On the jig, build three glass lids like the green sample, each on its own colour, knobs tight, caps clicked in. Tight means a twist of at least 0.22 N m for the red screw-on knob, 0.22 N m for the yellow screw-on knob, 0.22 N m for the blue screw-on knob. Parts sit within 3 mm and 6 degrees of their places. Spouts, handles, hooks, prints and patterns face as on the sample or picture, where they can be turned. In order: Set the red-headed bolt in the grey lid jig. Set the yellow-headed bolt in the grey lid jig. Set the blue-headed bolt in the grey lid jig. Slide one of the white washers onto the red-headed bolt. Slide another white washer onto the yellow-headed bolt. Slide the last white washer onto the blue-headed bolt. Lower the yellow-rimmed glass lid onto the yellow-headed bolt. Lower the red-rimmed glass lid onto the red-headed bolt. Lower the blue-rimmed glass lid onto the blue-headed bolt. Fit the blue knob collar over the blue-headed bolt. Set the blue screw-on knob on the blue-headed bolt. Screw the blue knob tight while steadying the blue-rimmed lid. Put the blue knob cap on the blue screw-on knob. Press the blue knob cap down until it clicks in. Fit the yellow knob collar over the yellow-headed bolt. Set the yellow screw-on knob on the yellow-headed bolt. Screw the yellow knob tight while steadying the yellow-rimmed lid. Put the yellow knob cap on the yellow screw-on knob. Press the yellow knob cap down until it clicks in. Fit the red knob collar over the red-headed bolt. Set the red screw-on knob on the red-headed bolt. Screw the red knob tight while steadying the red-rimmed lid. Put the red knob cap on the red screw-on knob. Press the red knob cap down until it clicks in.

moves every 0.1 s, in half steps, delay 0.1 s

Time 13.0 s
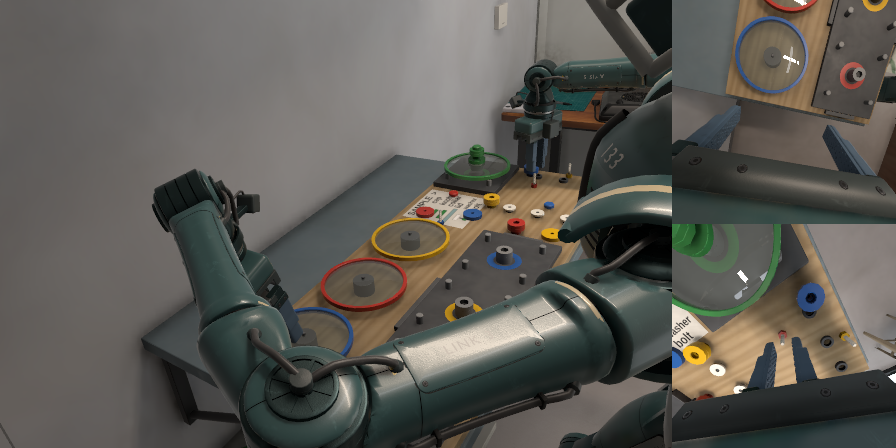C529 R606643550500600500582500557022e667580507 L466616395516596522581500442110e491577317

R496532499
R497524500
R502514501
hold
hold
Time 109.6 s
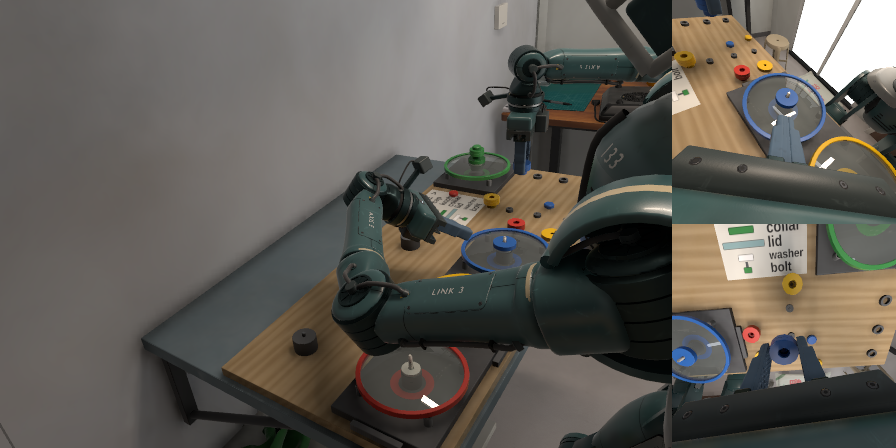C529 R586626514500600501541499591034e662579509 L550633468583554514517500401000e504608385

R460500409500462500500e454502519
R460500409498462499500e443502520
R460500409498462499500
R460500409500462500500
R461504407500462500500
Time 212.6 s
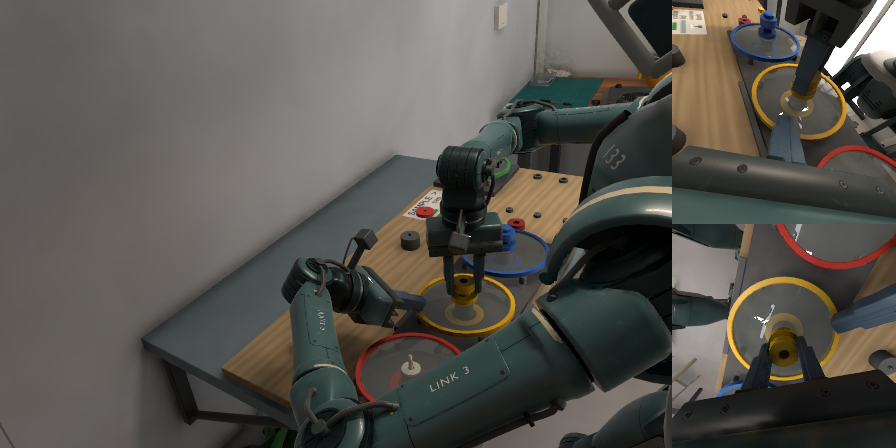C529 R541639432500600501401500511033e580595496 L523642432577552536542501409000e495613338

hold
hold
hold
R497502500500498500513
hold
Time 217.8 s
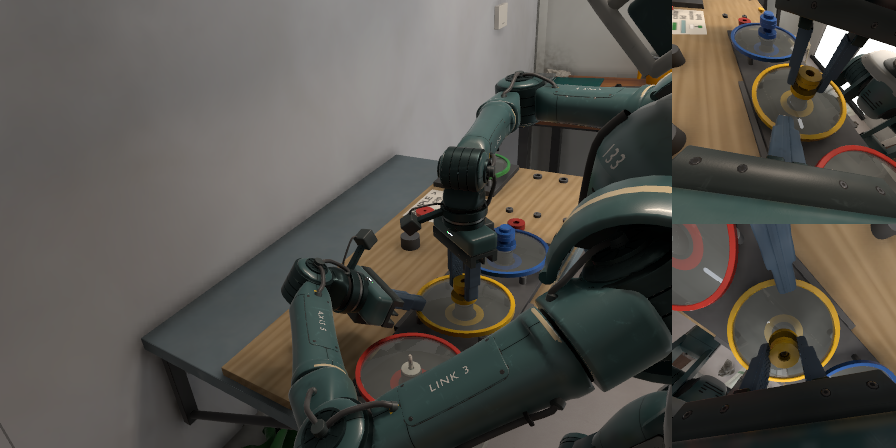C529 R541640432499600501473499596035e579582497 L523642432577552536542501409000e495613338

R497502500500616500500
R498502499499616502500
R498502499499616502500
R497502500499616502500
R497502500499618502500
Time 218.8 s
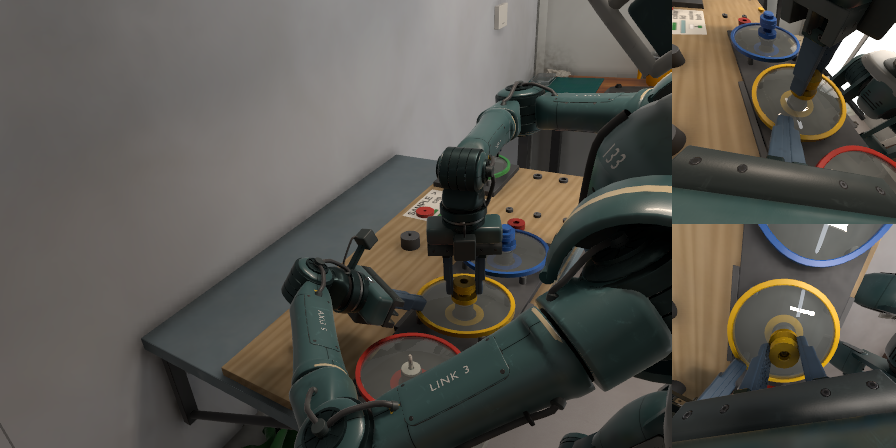C529 R541640432501600501597500477035e579586497 L523642432577552536542501409000e495613338

R496502499500618503500
R494502501500616503500
R494502501500616503500
R494502501500616503500
R494502501503618502500
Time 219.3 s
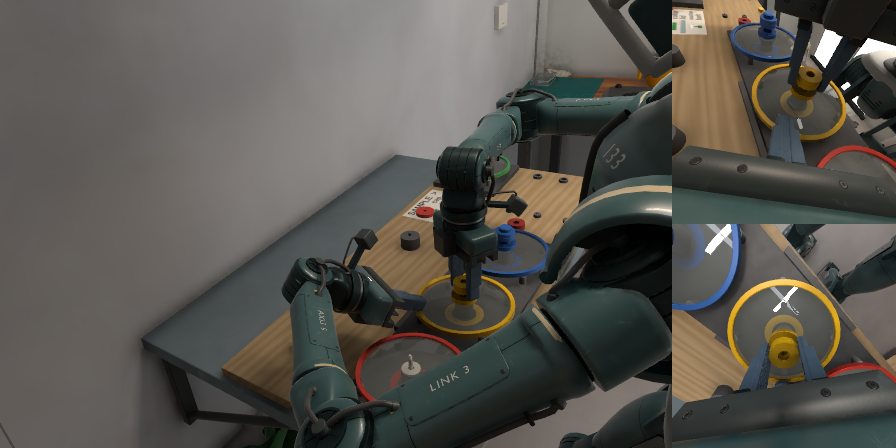C529 R542640432501600500529500404035e580590497 L523642432577552536542501409000e495613338

R493502502503618502500
R493502502502618501500
R495502504502618501500
R495502504503616500500
R495502504502616501500
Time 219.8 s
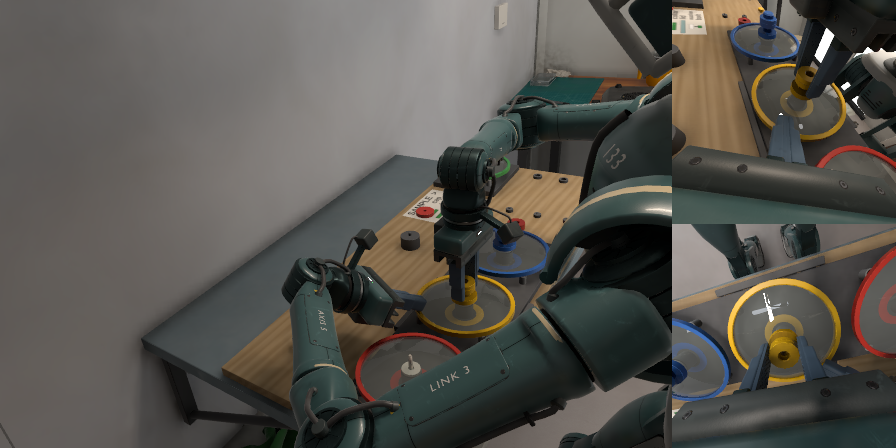C529 R541640432500600500432500427035e580593496 L523642432577552536542501409000e495613338

R495502504502618501500
R498504503500618500500e501512496
R498504503500592500500
R498502503500550500500
hold
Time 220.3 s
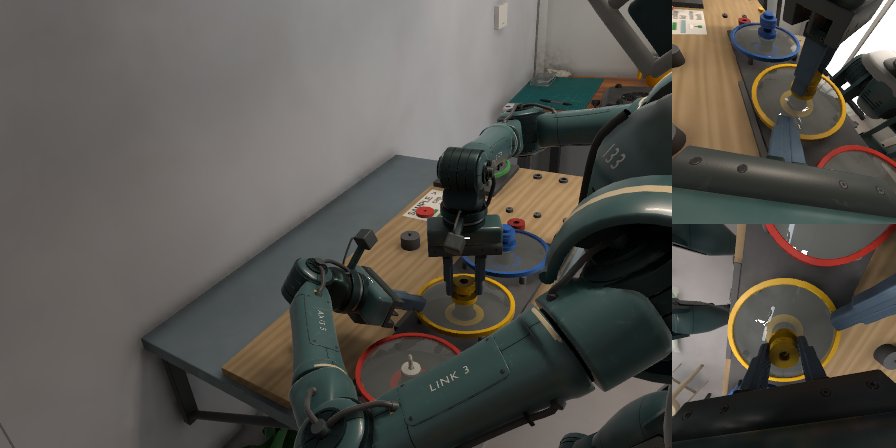C529 R541640432500600500401500516035e580596495 L523642432577552536542501409000e495613338

hold
hold
R498502503500500500511
hold
hold
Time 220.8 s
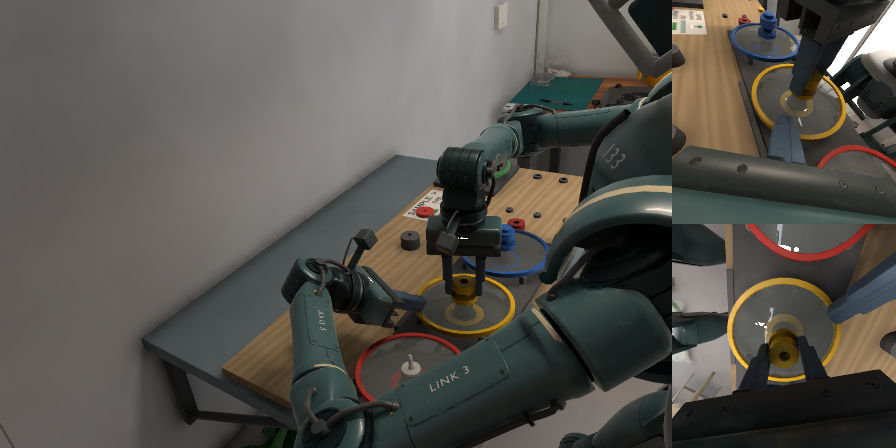C529 R541640432500600500403500522041e580597495 L523642432577552536542501409000e495613338

hold
R497502500500478500500
R499502502500436500500
R499502502501402498500
R497500500501390498500
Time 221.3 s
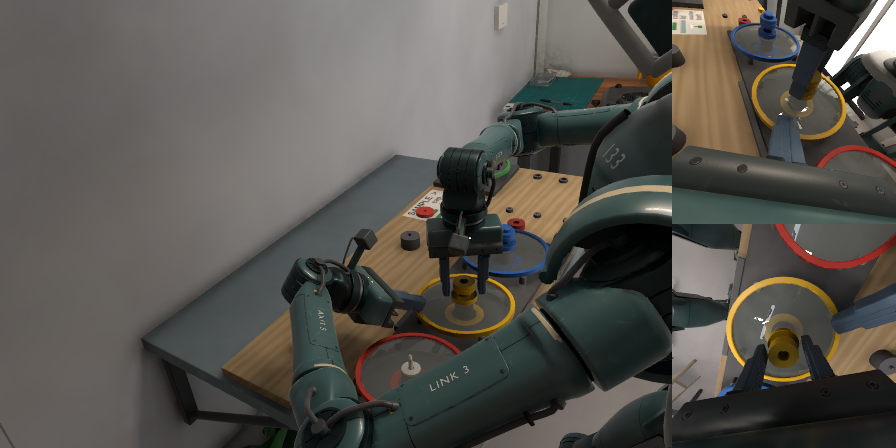C529 R541640432499600501400499493046e580596496 L523642432577552536542501409000e495613338

R497500500500390497500
R499500502498392499500
R499502502498392499500
R498502499498392499500
R497502500501390498500
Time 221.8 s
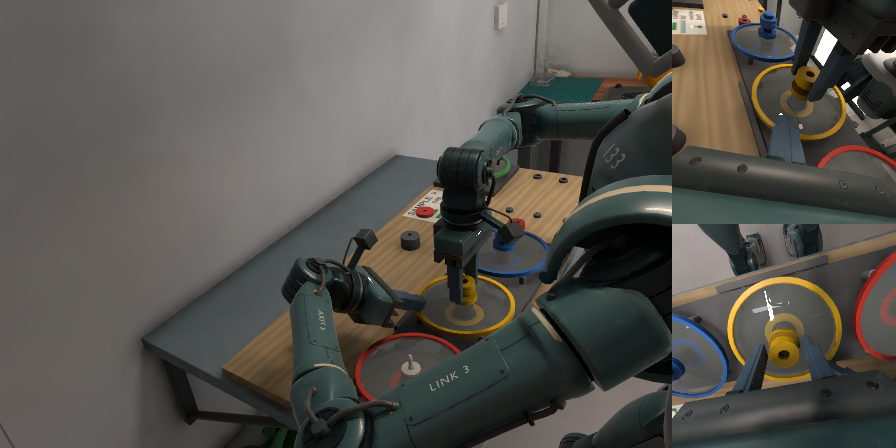C529 R541640432500600500451500413046e580592496 L523642432577552536542501409000e495613338

R497500500500390500500
R497500500498392499500
R499500502498390499500
R499502502500390500500
R497502500500392500500
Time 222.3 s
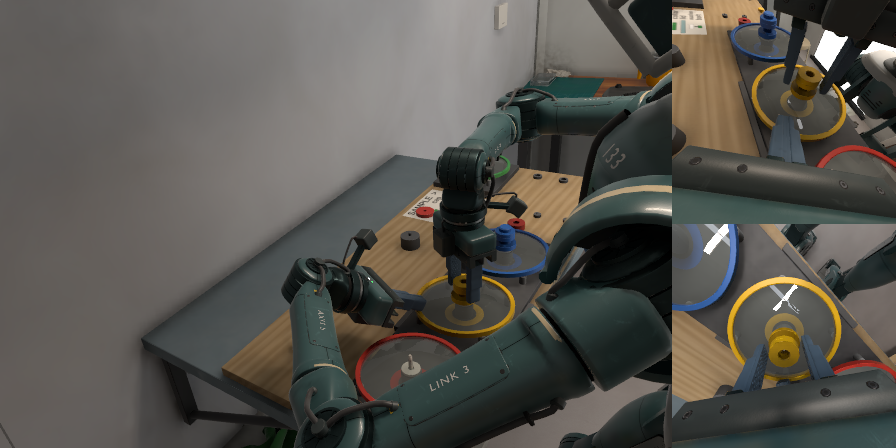C529 R541640432500600500545500411046e580589497 L523642432577552536542501409000e495613338

R497502500501414498500
R497500500501456498500
hold
hold
R499502502
R499502502498500499460
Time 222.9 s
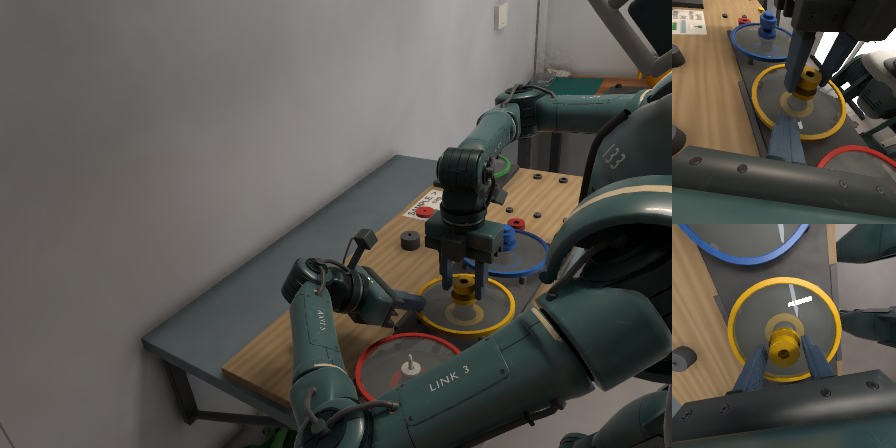C529 R541640432500600501582501443046e579587497 L523642432577552536542501409000e495613338

R499502502498500499460
R497502500500500500460
R497502500500500500466
hold
hold
R497502500500524500500
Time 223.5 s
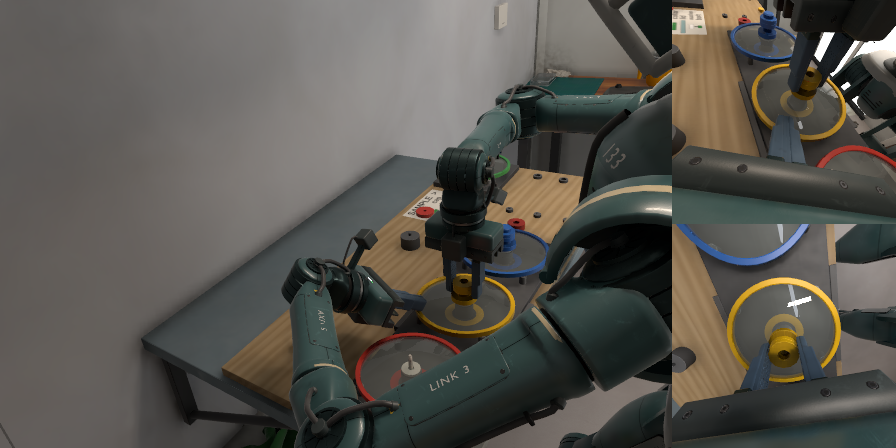C529 R541640432500600500582500443034e579588497 L523642432577552536542501409000e495613338

R497502500502564501500
R497502500500596503500
R497502500500608503500
R497502500500610500500
R499502502500610500500e502504501
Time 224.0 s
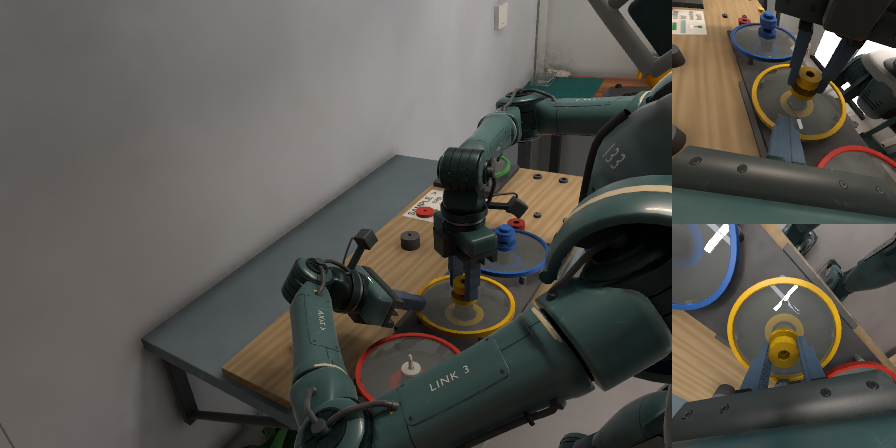C529 R541640432499600501528501404034e580589497 L523642432577552536542501409000e495613338

R499502502500610500500
R499502502500610500500
R497502500500588500500
R497502500500546500500
hold
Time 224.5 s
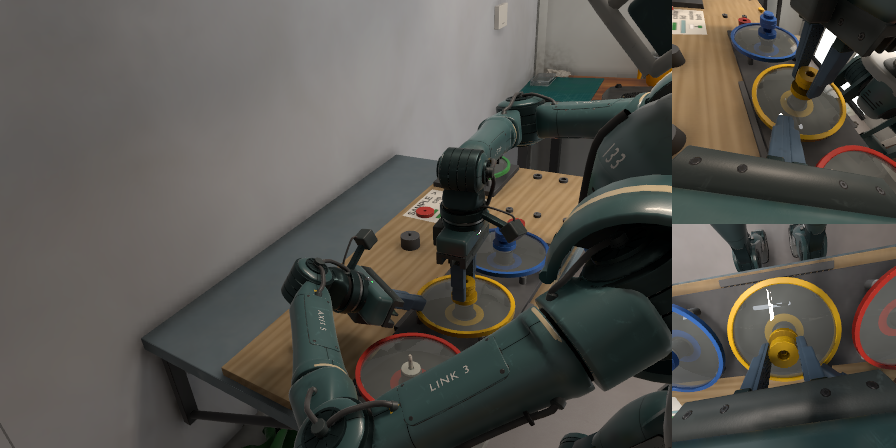C529 R541640432500600501447500415033e580591496 L523643432577552536542501409000e495613338

hold
R497502500500500500500 L496514495
R497502500500494500500 L498502493
R497502500500486500500 L498488493
R497502500500478500500 L496474495
R499502502500466500500 L498464499
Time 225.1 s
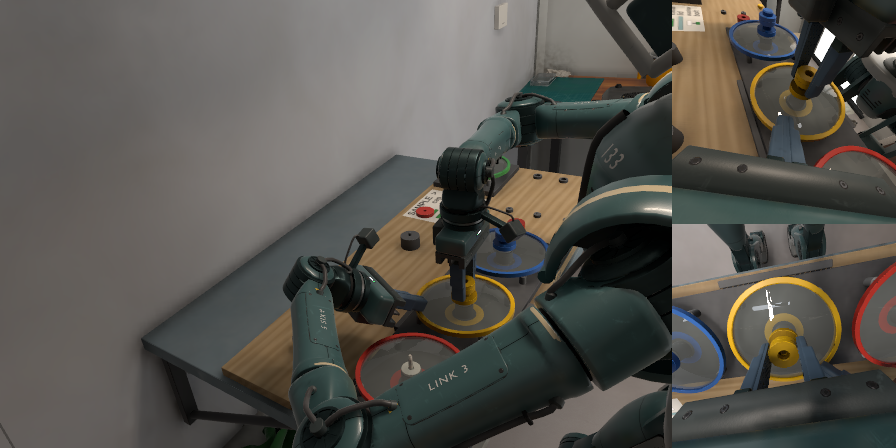C529 R541640432500600500449500414033e580591496 L523642431577554535542500409000e494612338

R499502502500458500500 L500466500
R499502502500470500500 L500474500
R499502502500488500514 L500482500
L499490502
hold
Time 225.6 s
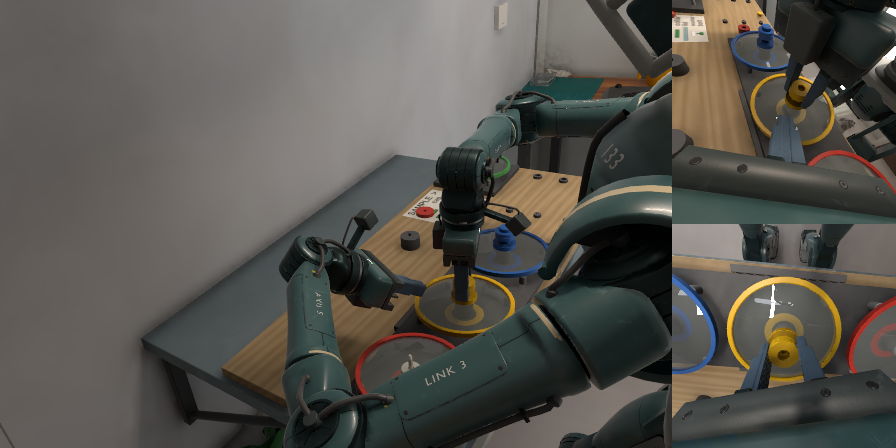C529 R541640432500600500472500404035e580591497 L523634431576555535542500409000e493609338

L500500500
hold
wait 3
R502500497
hold
hold
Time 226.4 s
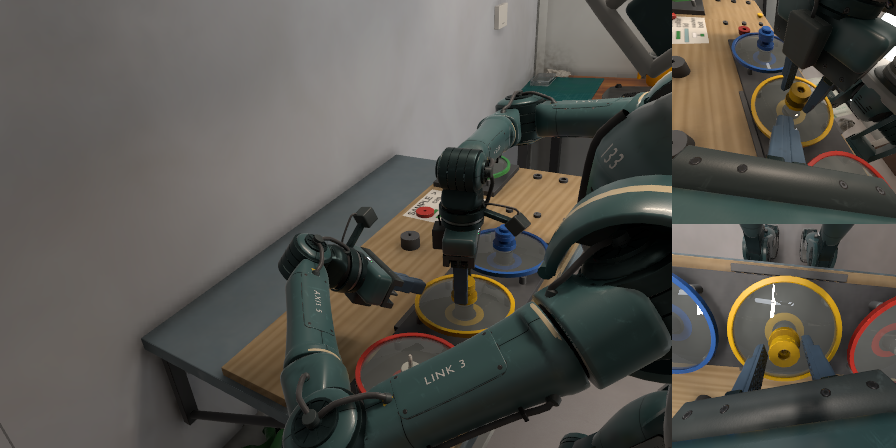C529 R541640432500600500472500404047e580591497 L523634431576555535542500409000e493609338

hold
R500482500 L498500496500498500500
R503464502500498500500 L495498494
R519450519500490500500 L491496489500496500500
R539448541500480500500 L489496485500496500500
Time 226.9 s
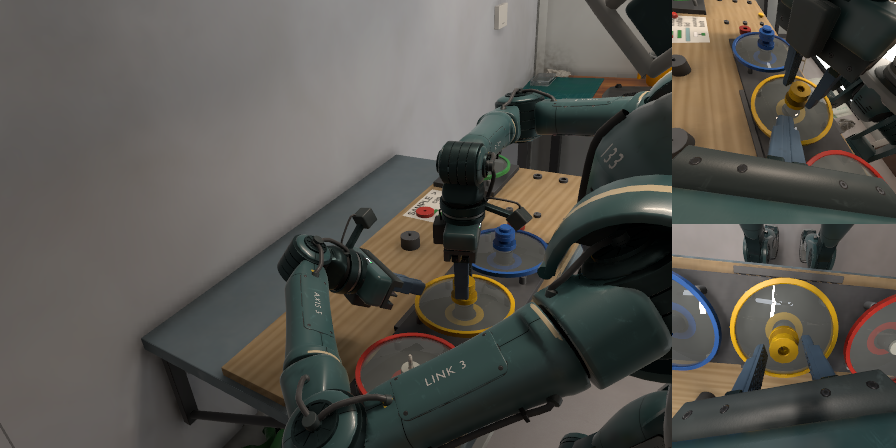C529 R541636432500600500472500404047e580589497 L523634430576555535543500410000e493609337

R558462562500474500500 L486494478500496500500
R570482573500472500489 L482494474500494500500
R577496578501472498500 L478494469500492500500
R577500578501472498500 L476494465500492500500
R577502578501470498500 L474494464500492500500e505482456
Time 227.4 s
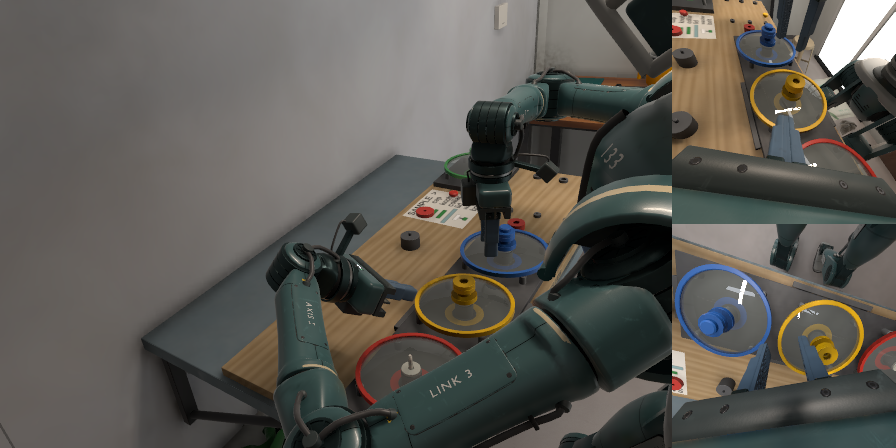C529 R556628448500600500494500400036e599585509 L518632424574555539547500412000e493607329

R577502578500470500500 L474494464500490500500
R577502581500470500500 L473496463500490500500
R577502581501472498500 L474498461500492500500
R577502581501472498500 L471500462500492500500
R577500578501472498500 L473500463500490500500
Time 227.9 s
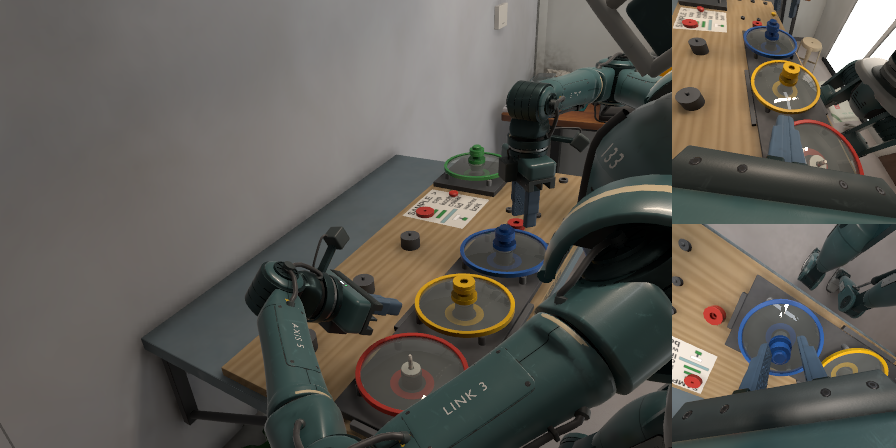C529 R576629469499600500520500402036e635583516 L511631414570555545554500416000e495603318

R578500579500470497500 L473502463500490500500
R578500579500470497500 L474504461500492500500
R575502580500470500500 L473504463500492500500
R575502580500470500500 L473506463500490500500
R578500579501470498500e589478436 L474506464500492500500
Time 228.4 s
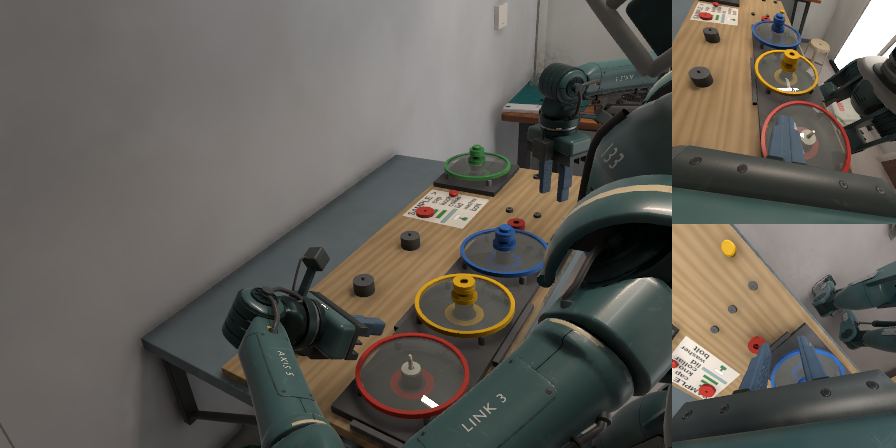C529 R596629490500600500545500411036e670577505 L504631405566555551561500421000e499599308

R577502578501470498500e572486439 L476506468500492500500
R574512579500470500500 L480508473500494500500
R570526573500470500500 L484506478498494499500
R555548557500472500500 L487504483500496500500
R536562536501476498500 L489504487500496500500
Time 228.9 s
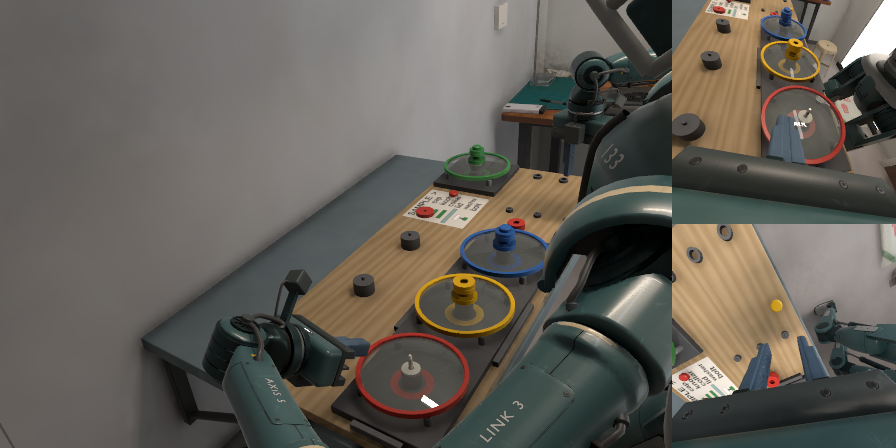C529 R616632510500600500567500425036e688572489 L498633397563555556566500425000e502596301

R517556517501484498500 L493504492
R504538505 L495502494
R500518500 L498502496
hold
R500500500
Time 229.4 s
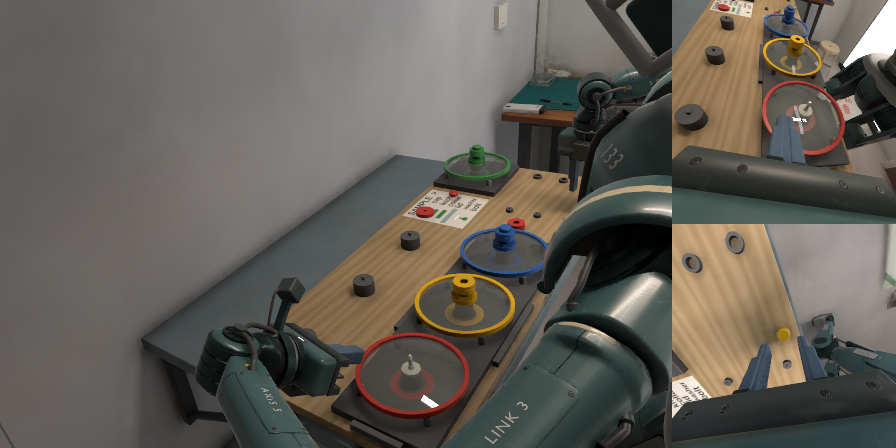C529 R621643515500600500575500434036e689571488 L497633394562555557568500426000e503595300

hold
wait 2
R499512502
R499526502
R499540502
R499542502
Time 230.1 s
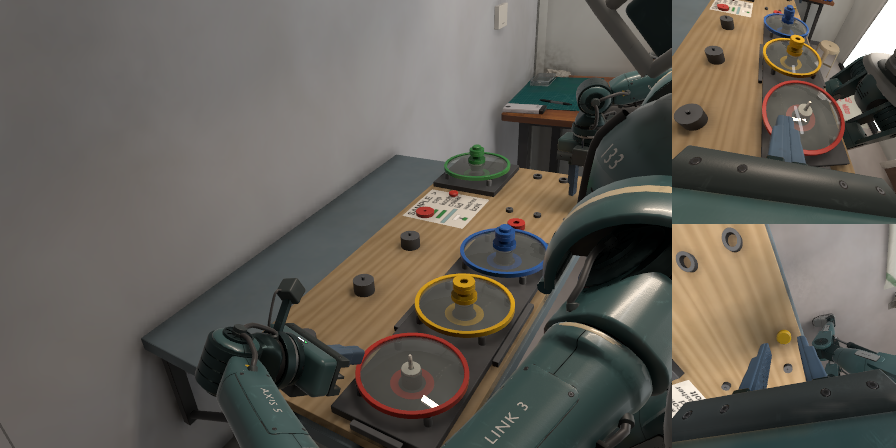C529 R621647515500600500575500434036e688571489 L497634394562555557568500426000e503595300

R500534500
R500520500
hold
hold
R500500500
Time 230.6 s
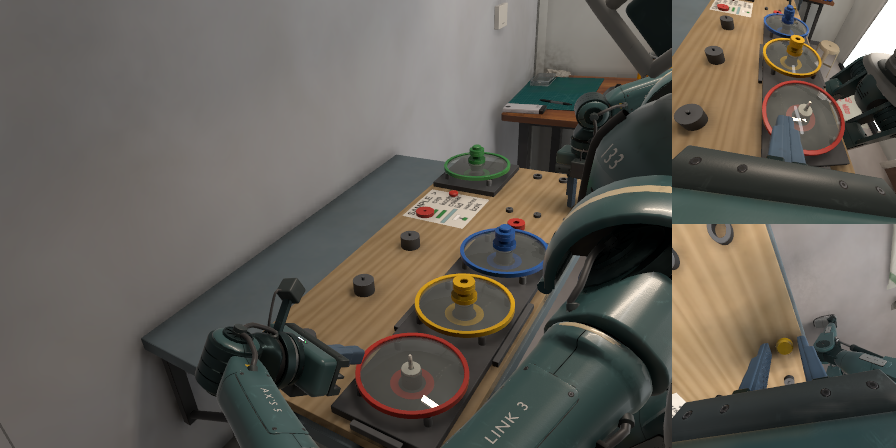C529 R620653515500600500575500434036e687571491 L497634394562555557568500426000e503595300

R500500500502500501464
hold
hold
hold
hold
hold
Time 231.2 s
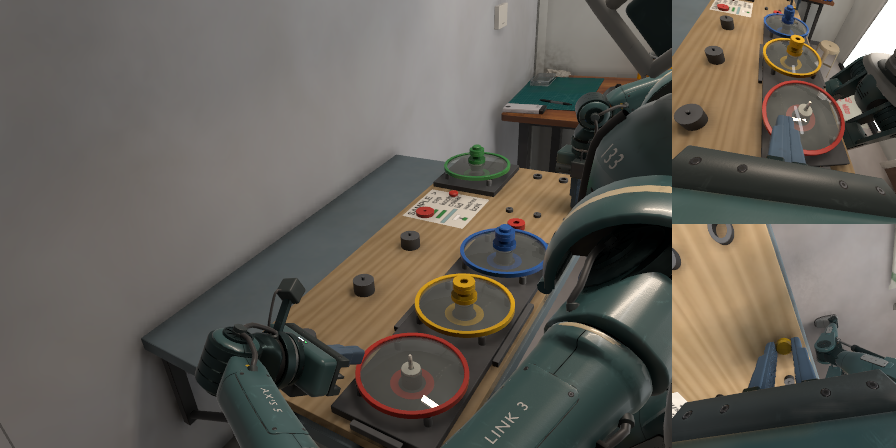C529 R620653515500600501575500434021e687571491 L497634394562555557568500426000e503595300

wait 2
R500486500
R498468499500498500500
R497440498500488500500e512504487
R495418494498478499500
R486406482500472500500
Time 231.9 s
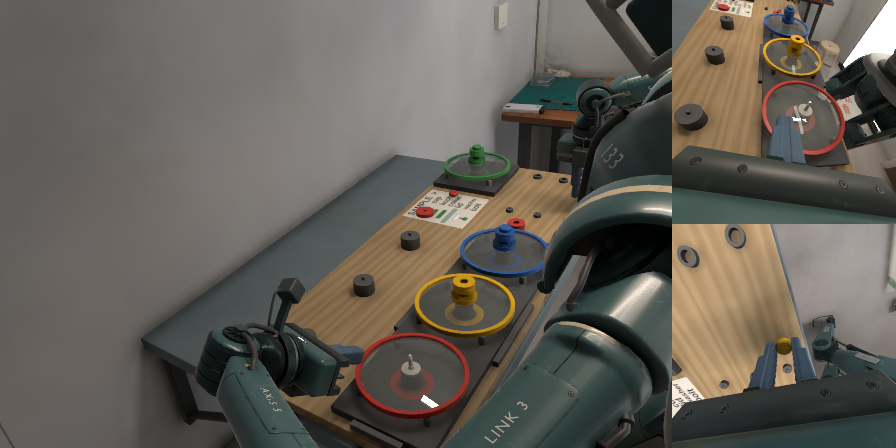C529 R620644515500600501579501438021e688571489 L497634394562555557568500426000e503595300

R474406468500468500500 L500500500
R457422451498466499500
R442444438498466499500
R429470428500466500500
R425488423500466500500
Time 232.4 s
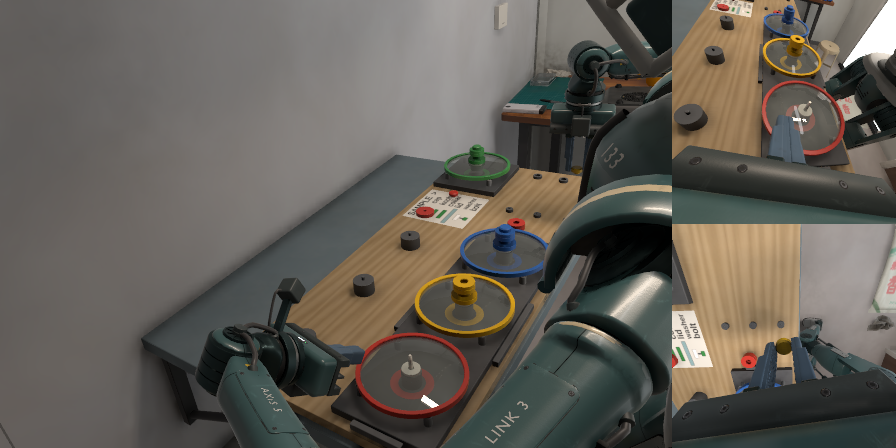C529 R610624504500600501593500463021e686573492 L497634394562555557568500426000e503595300

R423498419498466499500
R425502420498466499500
R423502419499466502500
R423500422499466502500e378516555
R423500422500466500500e365512545
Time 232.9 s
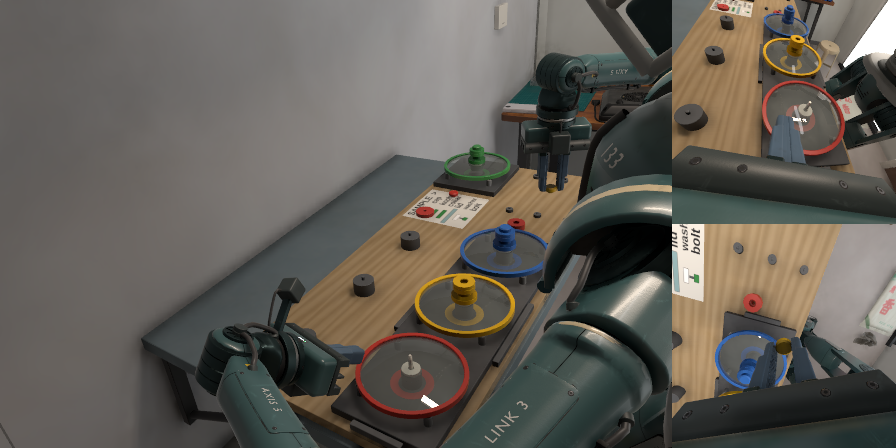C529 R590623483500600500600500493021e662578509 L497634394562555557568500426000e503595300

R423500422500466500500e358512532
R423502419500466500500
R425500420499468502500
R423500419499466502500
R423500419499466502500
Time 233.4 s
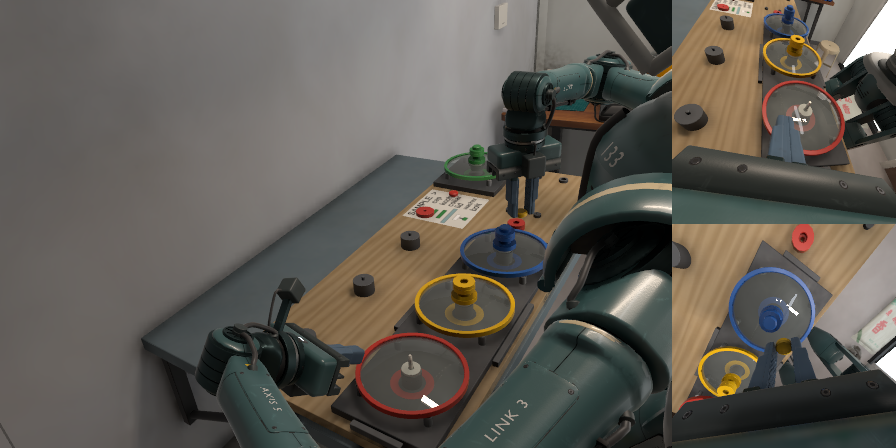C529 R570624462500600501597500523021e625582516 L497634394562555557568500426000e503595300

R423500419500466500500e370484465
R425500420498466499500e383470457
R425500420499466502500e392476448
R426504421499468502500
R435512433499472502500
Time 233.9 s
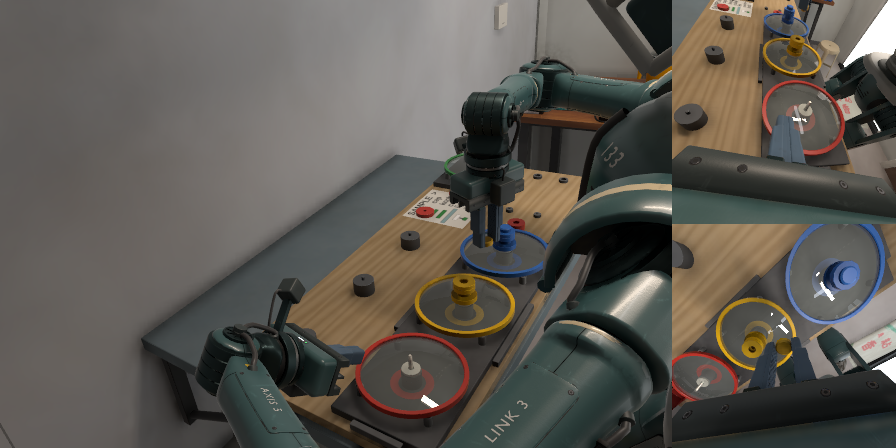C529 R550624441500600501586499552021e592579506 L497634394562555557568500426000e503595300

R451518449497478500500
R472520470499488502500
R488516489
R498508499500500500500
hold
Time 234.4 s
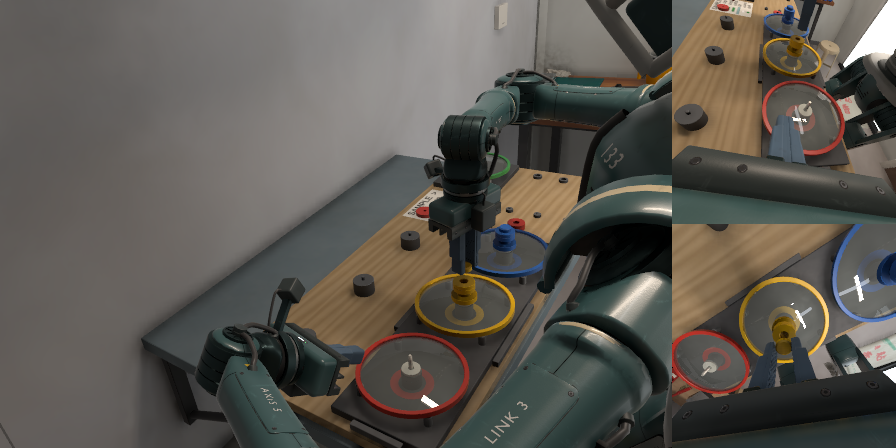C529 R541628431500600500578500563021e578581497 L497633394562555557568500426000e503595300

hold
hold
R498514503
R496526505
R496530505
R499524502
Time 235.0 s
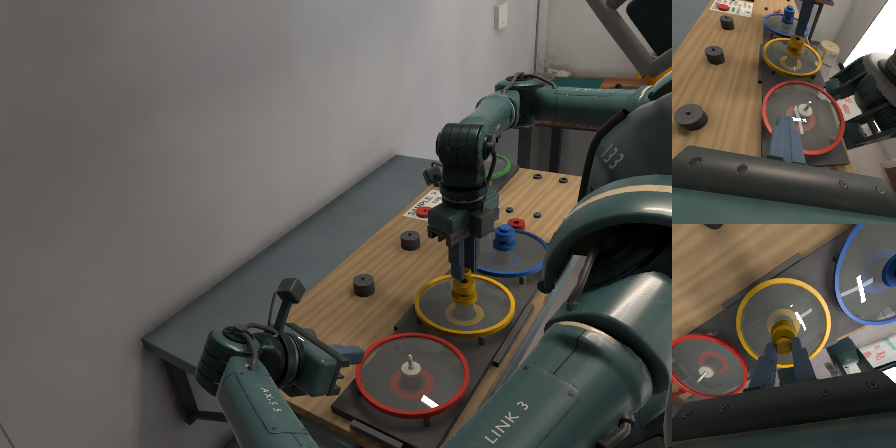C529 R541631432500600500578500562021e579582497 L497634394562555557568500426000e503595300

R500516500
hold
hold
R500502500500500500510
R500502500500500500509
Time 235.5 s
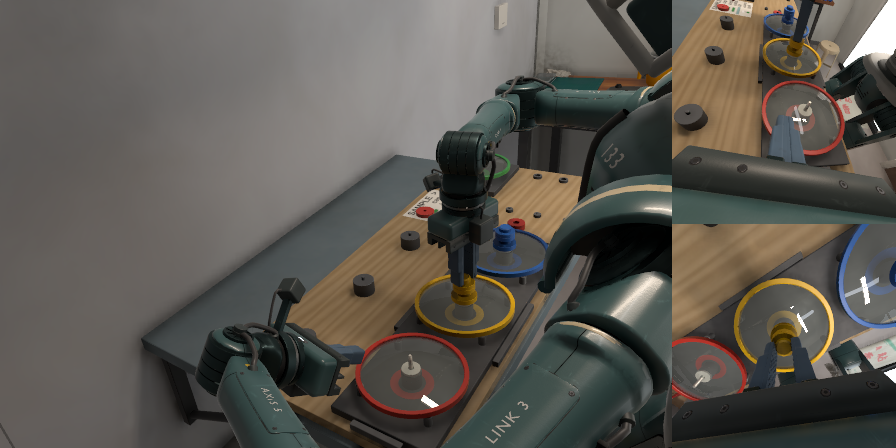C529 R541634432500600500578500563021e579584497 L497633394562555557568500426000e503595300

R500502500
hold
R500498500
R500488500
R500480500
hold
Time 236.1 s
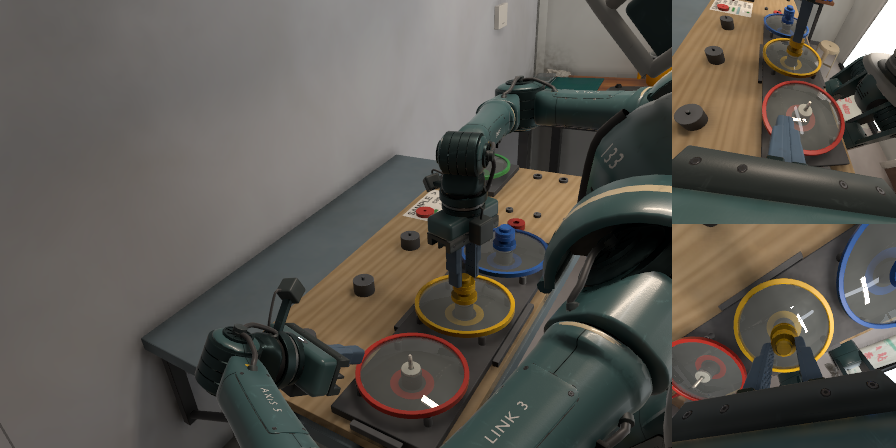C529 R541633432500600500578500562030e579584497 L497634394562555557568500426000e503595300

R500496500
hold
R500498500500500500483
hold
R500500500
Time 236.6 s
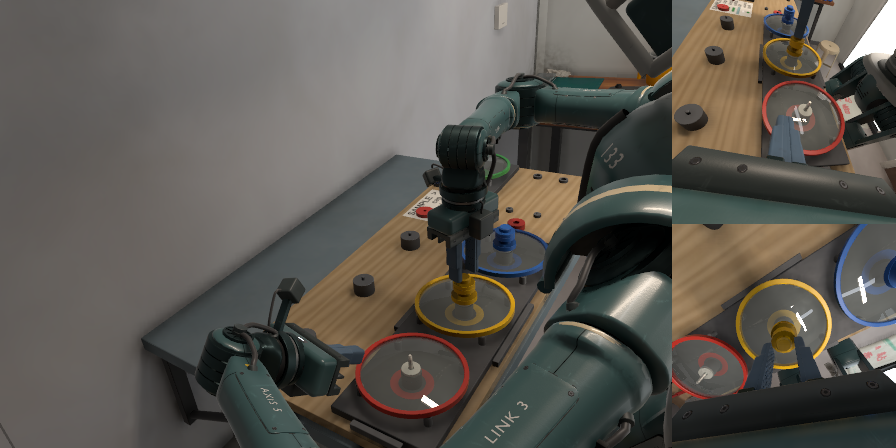C529 R541631432500600500578500563024e579583497 L497633394562555557568500426000e503595300

hold
R500504500
R500510500
R500514500
R500518500
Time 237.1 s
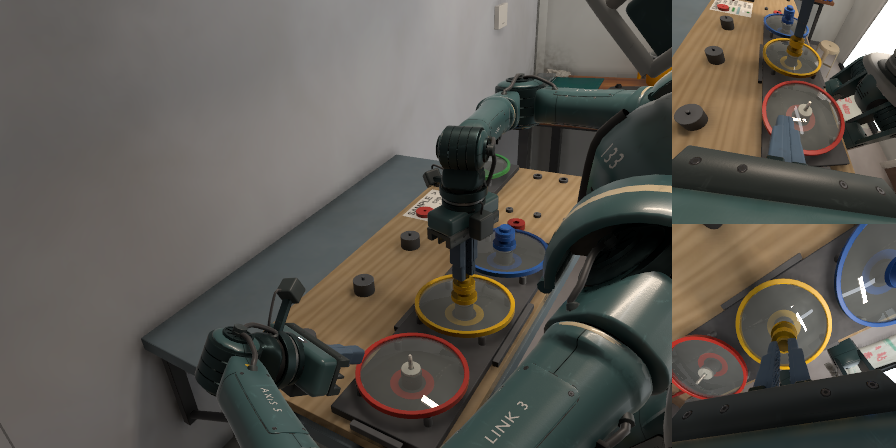C529 R541632432500600500578500563013e579583497 L497633394562555557568500426000e503595300

R500524500
R499528502
R499530502
hold
R499524502
